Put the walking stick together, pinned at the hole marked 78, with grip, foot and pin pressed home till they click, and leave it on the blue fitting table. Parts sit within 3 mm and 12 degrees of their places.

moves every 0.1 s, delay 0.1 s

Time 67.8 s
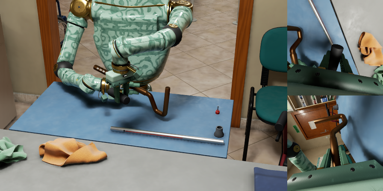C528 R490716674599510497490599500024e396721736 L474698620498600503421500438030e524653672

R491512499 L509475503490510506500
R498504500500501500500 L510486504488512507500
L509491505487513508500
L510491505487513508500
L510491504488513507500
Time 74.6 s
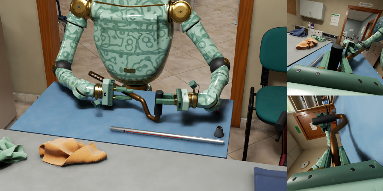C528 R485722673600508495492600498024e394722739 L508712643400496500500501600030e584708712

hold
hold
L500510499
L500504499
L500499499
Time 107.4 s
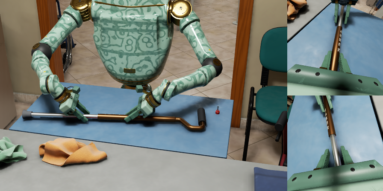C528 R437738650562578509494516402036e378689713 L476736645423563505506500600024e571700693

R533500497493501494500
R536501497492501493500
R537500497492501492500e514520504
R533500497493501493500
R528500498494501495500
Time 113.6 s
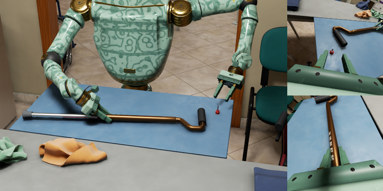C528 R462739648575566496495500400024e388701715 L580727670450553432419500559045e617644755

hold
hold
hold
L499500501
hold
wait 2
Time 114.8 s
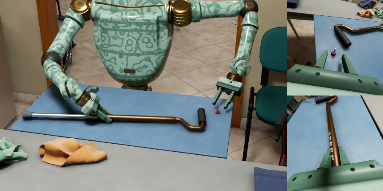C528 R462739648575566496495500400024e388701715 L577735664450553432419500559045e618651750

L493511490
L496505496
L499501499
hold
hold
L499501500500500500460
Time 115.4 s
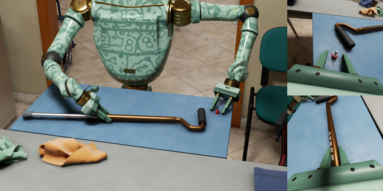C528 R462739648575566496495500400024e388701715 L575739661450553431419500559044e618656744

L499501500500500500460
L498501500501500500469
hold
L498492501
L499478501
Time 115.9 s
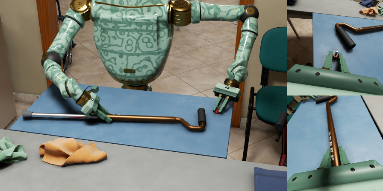C528 R462739648575566496495500400024e388701715 L575739660451553431419500558017e618656744

L491469500502499499500
L475471501507497497500
L461480500511495496500
L453492500514494495500
L449499501515493495500
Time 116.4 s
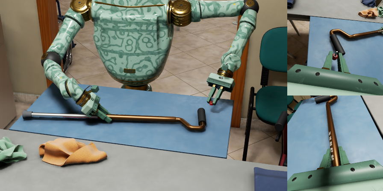C528 R462739648575566496495500400024e388701715 L565727660456562435416498555017e618649746

L448501502516493494500
L449501502516493493500
L450501503516493493500
L449500503515493493500
L449500503515493493500
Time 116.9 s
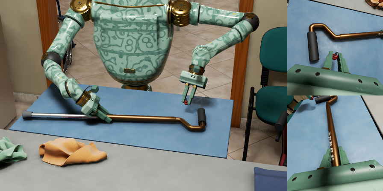C528 R462739648575566496495500400024e388701715 L538727660470582451409491541017e614661723

L449500502515493493500
L450500502515493493500e447512439
L449500503515493493500e442504444
L449499503515493493500e438498451
L449501503516493494500
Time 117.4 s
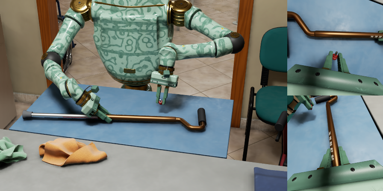C528 R462739648575566496495500400024e388701715 L510727661485595474404492527017e589671690

L449503503516493494500
L449507504515493494500
L449511504514493495500
L453516504513494495500
L459519503511494496500
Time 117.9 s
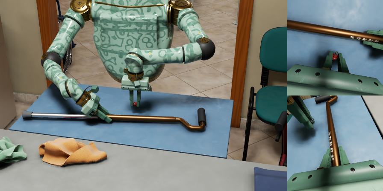C528 R462739648575566496495500400024e388701715 L483730662497600502401497512017e555670673

L472519502508496498500
L488517501
L498512501
hold
hold
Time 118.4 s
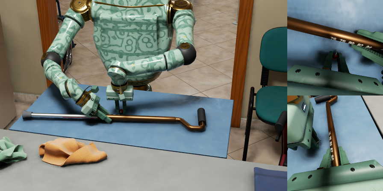C528 R462739648575566496495500400024e388701715 L470739662501599514400500506017e539675673

hold
L501501501500500500513
hold
hold
hold
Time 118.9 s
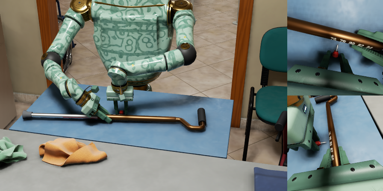C528 R462739648575566496495500400024e388701715 L470740662501599514400500506030e539675673

L500499500497500500500
L500499500492500501500
L500499500487500501500
L501498500483500501500
L500497500482500501500
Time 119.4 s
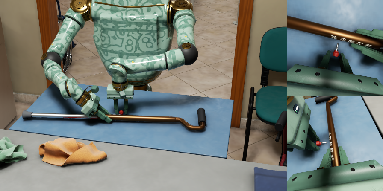C528 R462739648575566496495500400024e388701715 L470740662500600500400500506030e541675673

L500497500482500502500
L500498500481500502500
L500498500481500501500
L500498501482500501500
L500498501482500502500
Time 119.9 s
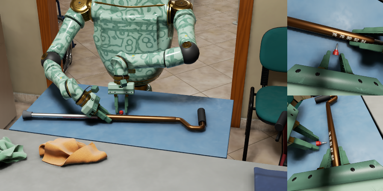C528 R462739648575566496495500400024e388701715 L470739662498594467400500506030e542674673

L500498501482500502500
L500498500481500501500
L500498500481500501500
L500498501482500502500
L500499501482500502500
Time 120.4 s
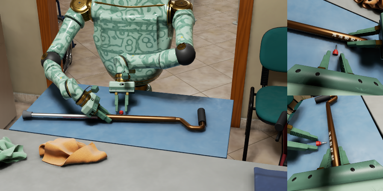C528 R462739648575566496495500400024e388701715 L470738662497578437400500506030e538675673

L500498502481500501500
L500498502483500501500
L499498502486501501500
L500499501490500501500
hold
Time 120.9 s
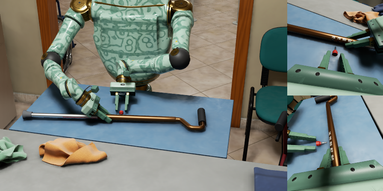C528 R462739648575566496495500400024e388701715 L470737662495556418400500506030e533681675

L500499500499500500500
hold
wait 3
L502500500
hold
hold
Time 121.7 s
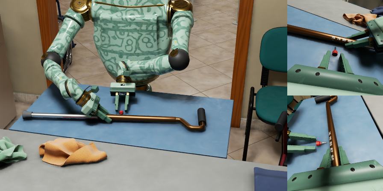C528 R462739648575566496495500400024e388701715 L470737662495555416400500506030e533683676

hold
L500501497506499499500
L500503494511497499500
L500501495
L500500499503500500500
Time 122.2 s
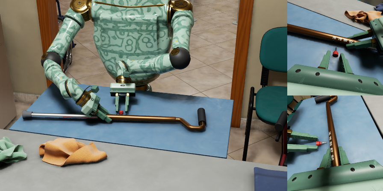C528 R462739648575566496495500400024e388701715 L470738661497561421400500504030e534680675

hold
L500499500500500500500
L501499500500500500470
hold
hold
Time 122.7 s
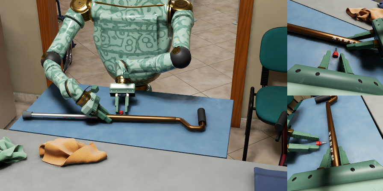C528 R462739648575566496495500400024e388701715 L471738660497563423400500504021e534680674

hold
L500499501499500500500
L499496500494500500500
L498493500488501501500
L497494500484501501500
L497497500484501501500
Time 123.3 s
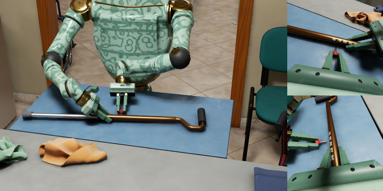C528 R462739648575566496495500400024e388701715 L470737660496556418400500504017e533681675

L498498500490501501500
L499499501496501501500
hold
hold
L500499498
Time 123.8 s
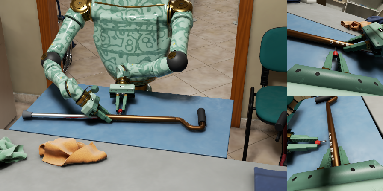C528 R462739648575566496495500400024e388701715 L469736660495543410400500506017e531685677

L499499496501501500500
L499499494
L499499493
L499500493500501500500
L500499493
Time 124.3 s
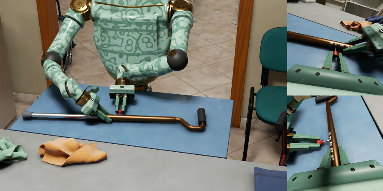C528 R462739648575566496495500400024e388701715 L469736657494544410400500506017e531683676

L500499494
L500499494
hold
hold
hold
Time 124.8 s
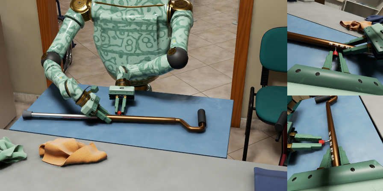C528 R461739647575566495493500400024e388701715 L469736655493545411400500508017e531681675

L501499501
L501499506e498502501
L501499510
L501499511
L501499507
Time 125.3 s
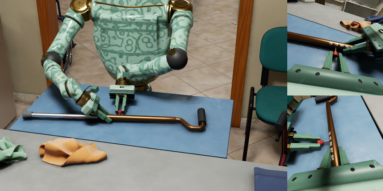C528 R462739648575566496495500400024e388701715 L469736658493544410400500508017e531682676

hold
hold
L501500498
L501500496501501500500
L501499493
L500499492
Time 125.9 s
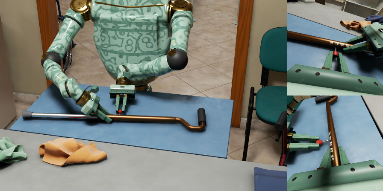C528 R462739648575566496495500400024e388701715 L469736658493544411400500508017e531682676

L500500493
L500499494
hold
hold
hold
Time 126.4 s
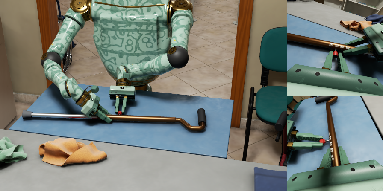C528 R462739648575566496494500400024e388701715 L469736655492545411400499509017e531679675

L500500495
L500500491
L499500488
L499499488
L500499487
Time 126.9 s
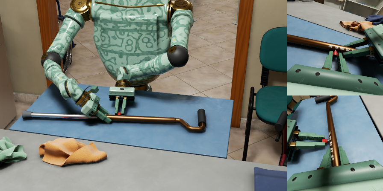C528 R461739647575566495493500400024e388701715 L469736652492545411400499509017e531678674

L500499487
hold
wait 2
L501499497
L501499501
L501500504
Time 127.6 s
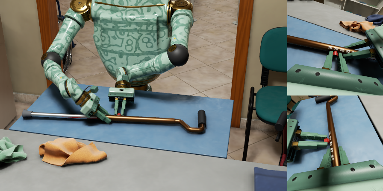C528 R461739647575566494492500400024e388701716 L468736650492546411400499509017e531677674

L501499506
Le498500500
L500499503
hold
hold
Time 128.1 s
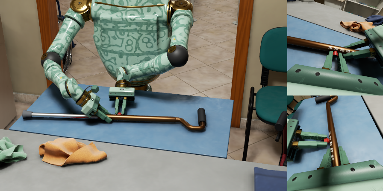C528 R462739648575566496495500400024e388701715 L469736652493545411400500508017e531678674

L500499502500500500511
hold
hold
hold
R500500501 L500498504
R500503501499501499500 L501495511
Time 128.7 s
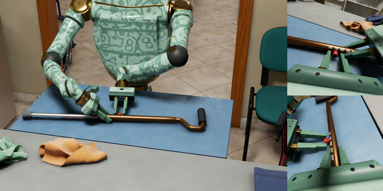C528 R462739648575566496495500400024e388701715 L469736652493545411400500508028e531678674

R500504501 L502493517
L502493518
R500503500500500500500 L501495513
L500497506
hold
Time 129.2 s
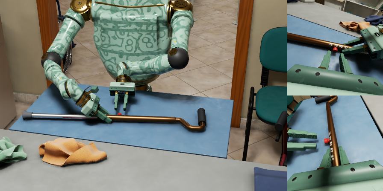C528 R462739648576565496494500400024e388701716 L469733659493545411400500508028e532681675

hold
hold
R500503500500500500521
hold
hold
hold
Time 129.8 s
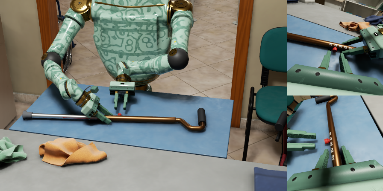C528 R462739648576565496494500400044e388702716 L469733660493545411400500508028e532682675

R495498500 L500488497
R485489501 L500467493e505480493
R478476502 L500452489
R475466503 L499447489
R477461503 L499458491
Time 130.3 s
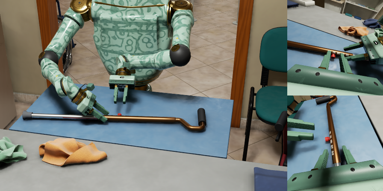C528 R456735648575565495494500400045e383699717 L469721657492545411400499508028e534675673

R479458502 L499479495
R482462502 L500495499
R486467502500499499500
R491478501
R496490501
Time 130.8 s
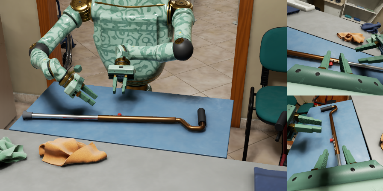C528 R446715649576565496494500400045e374690717 L469710655493545411400500508028e536669672

R499498500500500500500
hold
hold
hold
hold
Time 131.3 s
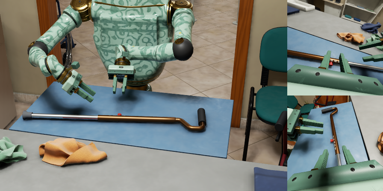C528 R444713649576565496494500400045e373689717 L469710655493545411400500508028e536669672

hold
hold
hold
hold
hold
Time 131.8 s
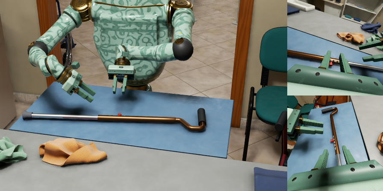C528 R444713649576565496494500400045e373689717 L469710655493545411400500508028e536669672

done
